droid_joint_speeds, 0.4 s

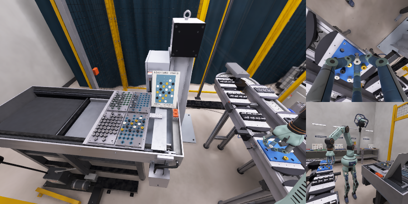R joints 49 31 92 6 52 -57, 349 -405 64, 0 0 -100, 100 8 0, 13, tips 0 -14 146, 13 8 145, -12 7 146. Torso joints 302. Base. Camera 54 211 626, 75 1 -66, 2 -100 0

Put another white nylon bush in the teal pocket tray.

[-0.23, -0.33, 0.34, -0.02, -0.04, 0.12, 1.00, 0.000, -0.002, 0.002, 0.002, 0.000, 0.002, 0.000, 0.000, 0.000, 0.000, 0.000, 0.000, 0.000]
